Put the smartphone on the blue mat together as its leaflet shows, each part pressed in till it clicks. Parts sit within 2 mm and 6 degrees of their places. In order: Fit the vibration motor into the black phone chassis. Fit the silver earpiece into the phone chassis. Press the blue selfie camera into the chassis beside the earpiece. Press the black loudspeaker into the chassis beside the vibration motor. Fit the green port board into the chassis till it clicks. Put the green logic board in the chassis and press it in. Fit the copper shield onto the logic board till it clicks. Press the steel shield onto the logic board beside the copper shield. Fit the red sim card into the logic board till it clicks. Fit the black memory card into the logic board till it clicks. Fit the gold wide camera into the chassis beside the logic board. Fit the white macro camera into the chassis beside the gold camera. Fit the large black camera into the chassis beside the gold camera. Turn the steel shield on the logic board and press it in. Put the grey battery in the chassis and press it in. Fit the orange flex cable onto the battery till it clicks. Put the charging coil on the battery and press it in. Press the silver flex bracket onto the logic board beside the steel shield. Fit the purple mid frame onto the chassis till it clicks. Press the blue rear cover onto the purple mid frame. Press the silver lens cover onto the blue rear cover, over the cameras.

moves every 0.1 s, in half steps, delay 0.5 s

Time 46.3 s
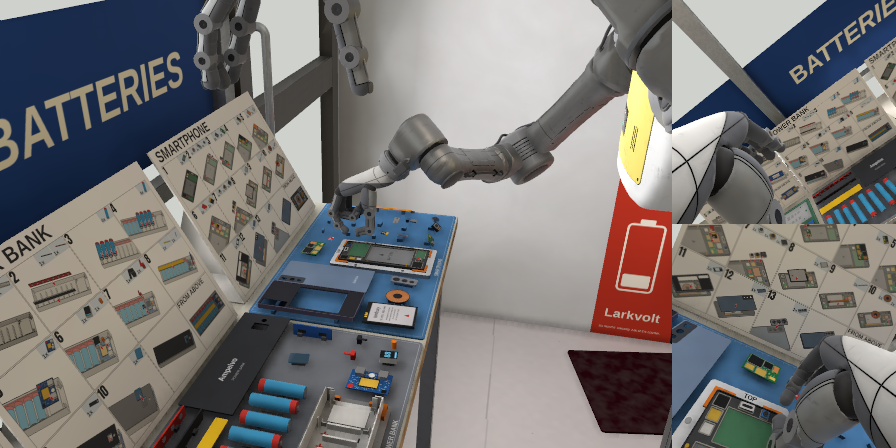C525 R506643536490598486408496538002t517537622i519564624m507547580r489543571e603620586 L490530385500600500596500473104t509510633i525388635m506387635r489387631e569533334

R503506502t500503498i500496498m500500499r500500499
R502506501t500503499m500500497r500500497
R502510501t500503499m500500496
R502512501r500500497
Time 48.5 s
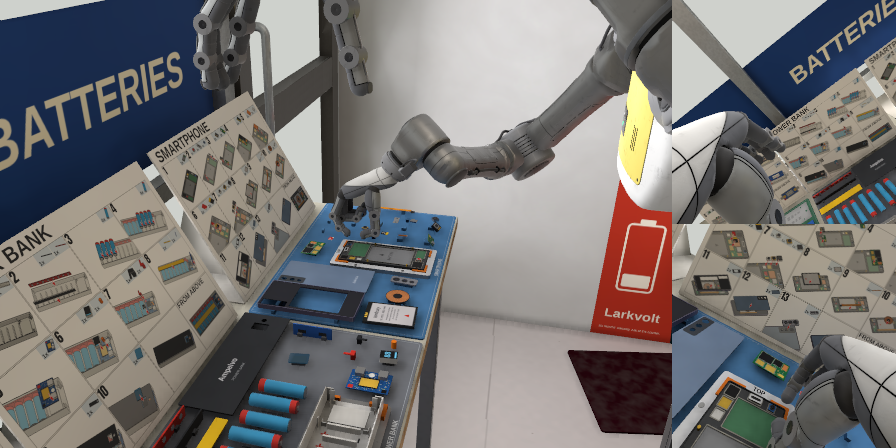C525 R509643536493599485403496523012t516531622i518571624m507548577r489543571e607616593 L490530385500600500596500473104t509510633i525388635m506387635r489387631e569533334

R539498525498464499500
R539498525498464499500
R538498522498464499500
R537498524500466500500
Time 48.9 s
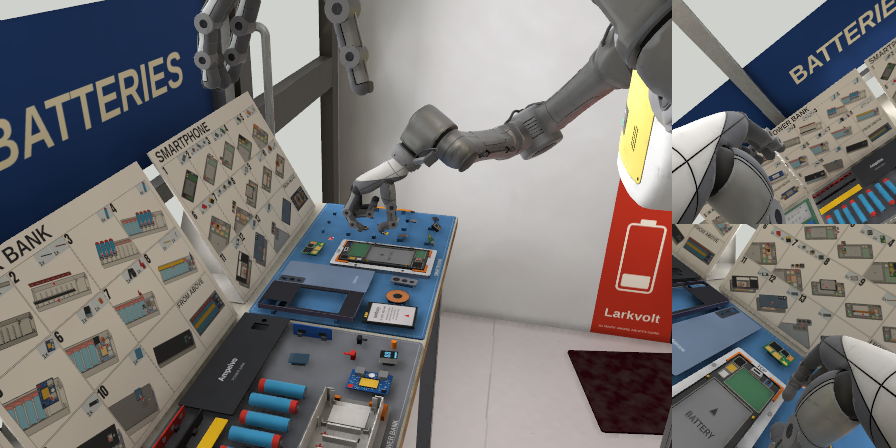C525 R516642540497599483400497500014t516529622i518572624m507548579r489543571e612610602 L490530385500600500596500473104t509510633i525388635m506387635r489387631e569533334

R537500524500466500500
R538500522498464499500
R538498522499464497500
R538498522499464497500
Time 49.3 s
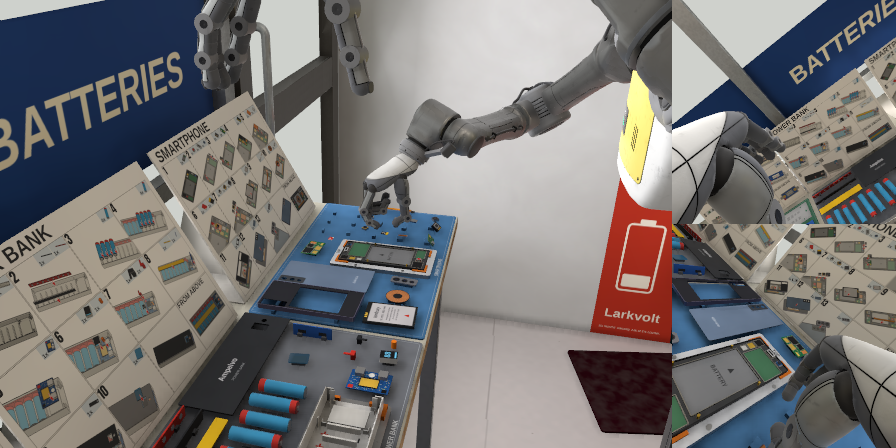C525 R524642544502599483403498474014t516529622i518572624m507547580r489543571e619600613 L490530385500600500596500473104t509510633i525388635m506387635r489387631e569533334

R538498522498464499500
R538498522498464499500
R537498524501464498500
R536500521501464498500
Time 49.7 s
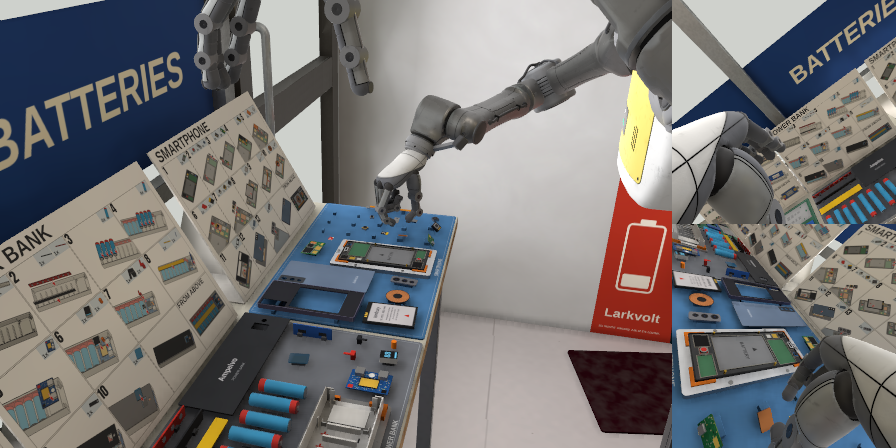C525 R532643549506599484413498451014t516529622i518572624m507547580r489543571e622588621 L490530385500600500596500473104t509510633i525388635m506387635r489387631e569533334

R533504519498468499500
R528506516498474499500
R518504512499484497500
hold
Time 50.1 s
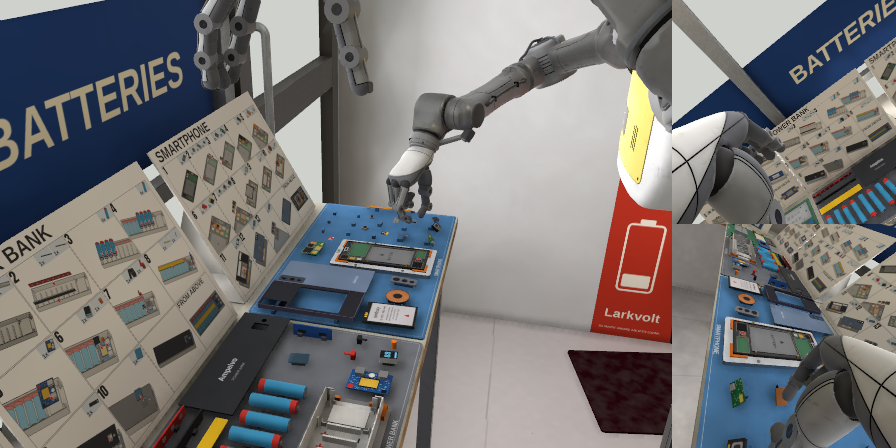C525 R540643553510599487429498430014t516529622i518572624m507547580r489543571e623575626 L490530385500600500596500473104t509510633i525388635m506387635r489387631e569533334

hold
R501498498500500500500
R503500499501500503500
R508502498509500513500
